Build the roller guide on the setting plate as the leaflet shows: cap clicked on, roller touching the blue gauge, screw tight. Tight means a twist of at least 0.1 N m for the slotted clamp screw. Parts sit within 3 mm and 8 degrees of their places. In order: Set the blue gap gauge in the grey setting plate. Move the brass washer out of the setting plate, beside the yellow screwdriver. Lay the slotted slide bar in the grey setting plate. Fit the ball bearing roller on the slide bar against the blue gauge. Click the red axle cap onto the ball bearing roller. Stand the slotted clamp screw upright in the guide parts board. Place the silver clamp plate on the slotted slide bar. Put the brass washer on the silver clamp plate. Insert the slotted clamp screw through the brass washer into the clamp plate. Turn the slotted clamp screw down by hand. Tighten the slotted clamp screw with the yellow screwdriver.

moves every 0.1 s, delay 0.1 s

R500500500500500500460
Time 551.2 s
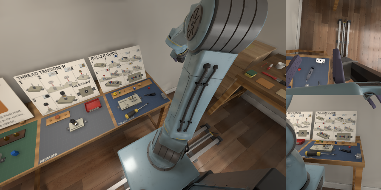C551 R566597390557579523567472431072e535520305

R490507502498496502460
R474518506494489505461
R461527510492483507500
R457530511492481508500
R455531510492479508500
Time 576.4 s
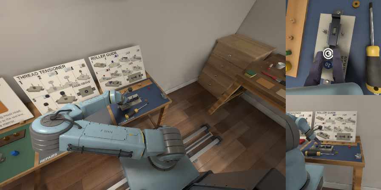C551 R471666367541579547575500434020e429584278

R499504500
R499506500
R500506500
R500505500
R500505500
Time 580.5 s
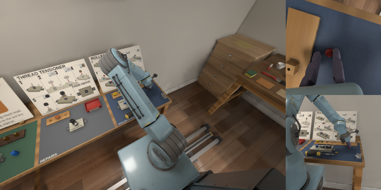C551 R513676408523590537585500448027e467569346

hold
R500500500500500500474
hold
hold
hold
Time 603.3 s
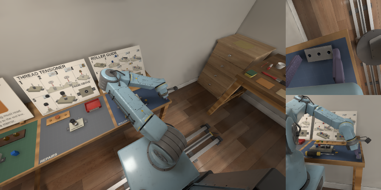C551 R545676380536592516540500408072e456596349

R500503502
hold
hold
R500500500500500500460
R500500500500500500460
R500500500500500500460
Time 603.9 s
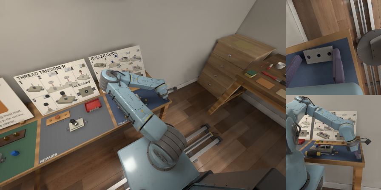C551 R545678380536592516540500408069e456598350

R500500500500500500460
R500500500500500500490
R500500500500500500490
R500497500500500500490e496502498
R498486499
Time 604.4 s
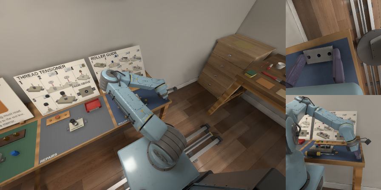C551 R545678380536592516540500408060e456598350

R492476498500499500500
R475475496
R459480493500498500500e471482460
R449487491e466490452
R448493490500498500500
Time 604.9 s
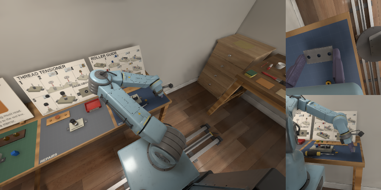C551 R532667378536592517542500409060e448590339

R448496490500497500500
R446496490500497500500e476495449
R446495491500498500500e479499450
R447495491500498500500e483499452
R448495491500498500500e486498453
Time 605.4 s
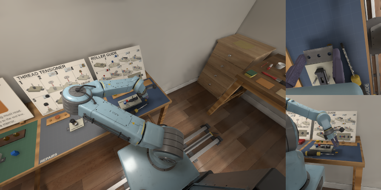C551 R503664372536592519546500411060e434586311

R450498491500498500500e489502458
R463507494500498500500
R478513496
R491510499
hold
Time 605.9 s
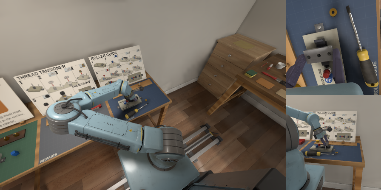C551 R484667368535591520549500413060e428589293

R500500500
hold
R500500500
R500502500
R500504500
R500505500
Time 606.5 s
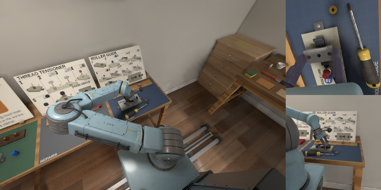C551 R483668368535591520549500413060e428589293

R500505500
R500505500
R500505500
R500505500
R500504500
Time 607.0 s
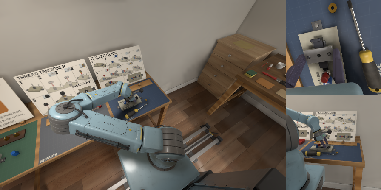C551 R483671368535591520549500413060e428591294

hold
hold
R500500500500500500500
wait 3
R500500500500500500510
R500500500500500500509
hold
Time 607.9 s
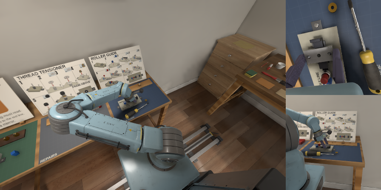C551 R483671368535591520549501413063e428591294

hold
hold
R500494500
R501488499500499500460
R509484502499492501460
R518484506498482502466
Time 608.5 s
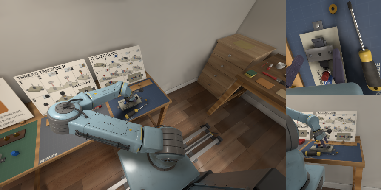C551 R484668368535591520549501413062e428589293

R524489508497477502500e509485520
R524496507498477501500e502506519
R522502508500477500500e498520519
R523504509500476500500e498529524
R526507509500473500500e498543531
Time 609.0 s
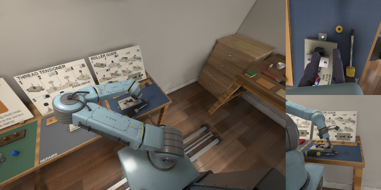C551 R495664372523593529579500438028e431587303

R528511510502470500500e503550539
R524515509502475499500e507541536
R516521506502484499500e507529526
R507520502501492500500e505518515
R503511501
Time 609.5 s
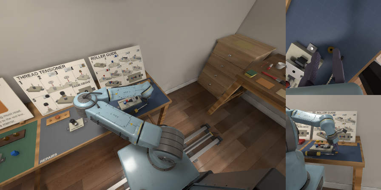C551 R507671377509592538598500478028e432608319

hold
hold
R498507500
R497513500
R497511500
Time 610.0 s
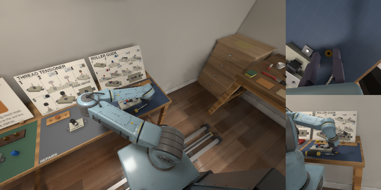C551 R508675377508592538598500480028e433611321

R498505500500500500472
hold
hold
hold
hold
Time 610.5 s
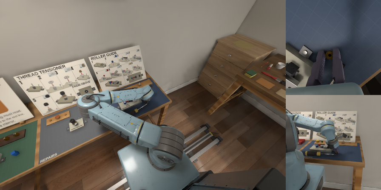C551 R507678377508592538598500480017e433613321

hold
R500499500
R500490500
R498480500500498500500
R488474500499491500500e498482491
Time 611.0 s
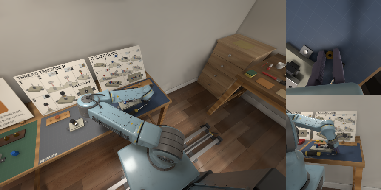C551 R507676377508592538598500480017e433611320

R476473500498482500500e494482484
R467481500498475500500e493487482
R463490500499471500500
R461495501500469500500
R463496501501472501500
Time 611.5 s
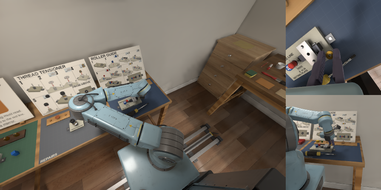C551 R493666377495593536599499516017e430604313

R472504501502479501500
R484512500501488501500e497510496
R493510500500494500500
hold
hold
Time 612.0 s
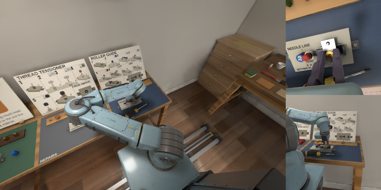C551 R481667377482592534588500548017e429604308

hold
hold
R500502500
R500504501
R500505501
R500504500
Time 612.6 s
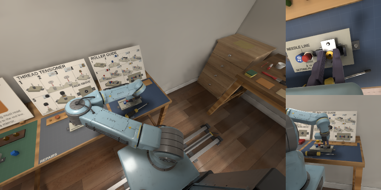C551 R481668377482592534588500548017e429605309

hold
hold
R500500500
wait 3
R500500500500500500510
R500500500500500500508
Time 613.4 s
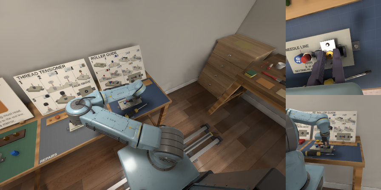C551 R481669377482592534588500548017e429605309

hold
hold
R500498500
R501493500
R502487503499502500495
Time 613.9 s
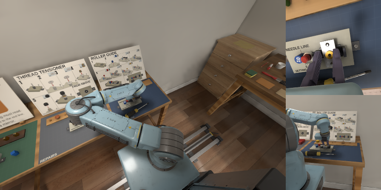C551 R481668377482592534588500548025e429605309

R504481511497505501500
R506481520494509501500
R508489526491513500500e512490525
R509497529490514500500
R509500530491514500500
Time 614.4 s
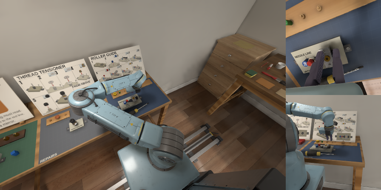C551 R484661386486596526594504533020e433598316

R509499529491515499500
R508499529491515499500
R508500530492515499500
R509499530492515498500e518502528
R509500529492515497500
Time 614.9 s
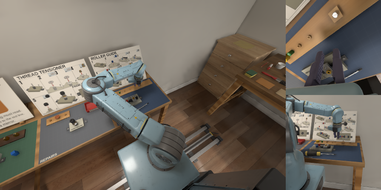C551 R488661403493599513600506505020e441595332

R509501529492515497500
R508503526493513498500
R506510520495510498500
R503514511497506499500
R501509505
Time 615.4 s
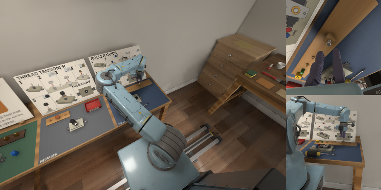C551 R492664416500600501598500481020e452597346

hold
hold
R498507501
R497513501
R498511501
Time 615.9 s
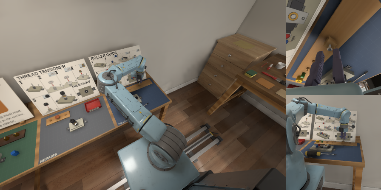C551 R492667417500600500598500480020e453599347

R499504501
hold
hold
R500500500500500500480
hold
hold
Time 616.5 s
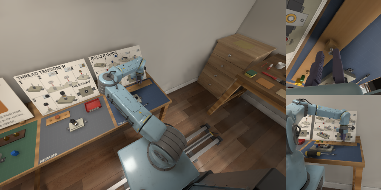C551 R491669417500600500598500481020e453601348

hold
hold
hold
R500498499
R500489499e499496498
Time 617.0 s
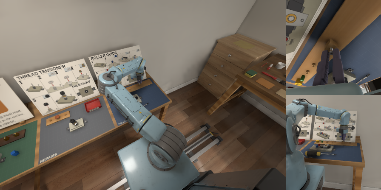C551 R491669417500600500598500481009e453601348

R499478497e498489495
R496472485500502500500
R492473471500504500500
R489483460500505500500
R488495455499506499500
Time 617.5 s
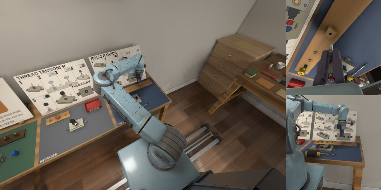C551 R490658410500600501597501478009e449594341

R487499452499506499500e475496461
R487499451500506500500e476497459
R487500451500506500500e479496458
R488501454499505500500e483496461
R491509466499504500500
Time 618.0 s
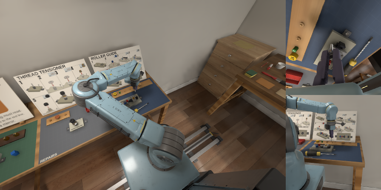C551 R483656385500600501594500467009e436590320

R495515480
R498512492500501500500
hold
hold
hold
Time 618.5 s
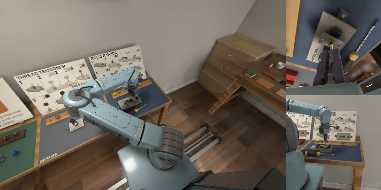C551 R481661374500600500593500463009e432591311

R500501501
R500503500
R500505500501500500500
R500506500
R500508500501500499500
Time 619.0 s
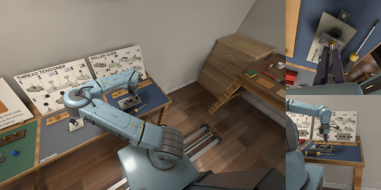C551 R481661375500600502593501464009e432592312

R500500501500500500500
hold
R500501500
hold
hold
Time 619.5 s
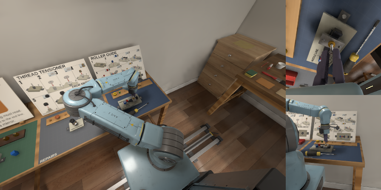C551 R481661375500600502593501464009e432591311

hold
R500497500502500498500
R500494500503500498500
hold
hold
R500500500
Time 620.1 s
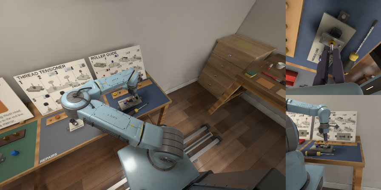C551 R481660374501600504593500464009e432591309

hold
hold
R500502501499500501500
R500505501498500501500
R501506501498500501500
R501505500
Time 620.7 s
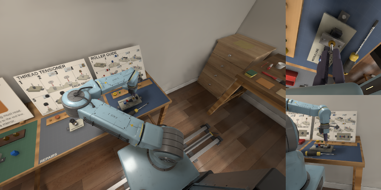C551 R481661375501600503593500464009e432591310

R501505500
R500506500
R500506500
R500505500
R500505500
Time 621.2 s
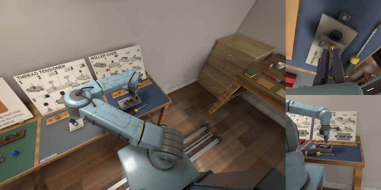C551 R481664375500600502593501464009e432593312

R500506500
R500506500
R500505500
R500503500
hold
